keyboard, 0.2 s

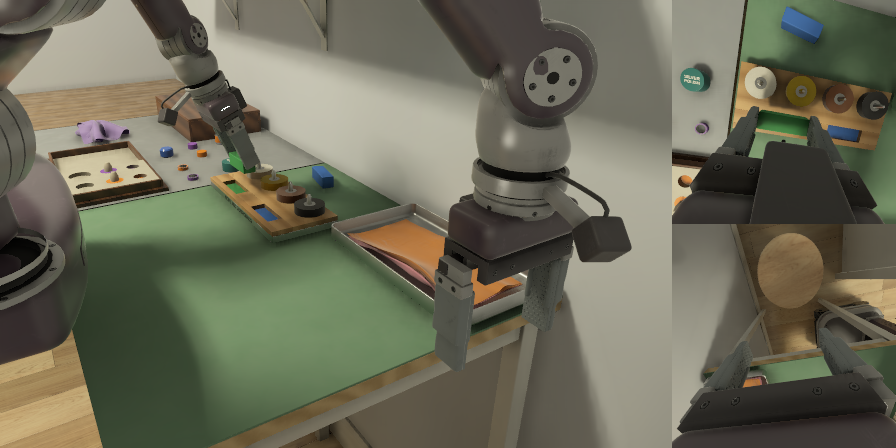R 138 289 393, 0 100 1, -86 1 -51, 94. L -175 313 963, 32 93 19, 52 -1 -85, 69. Base. Camera 398, 0 43 90, 100 1 0

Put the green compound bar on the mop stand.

L> a12 f12 e1 x10
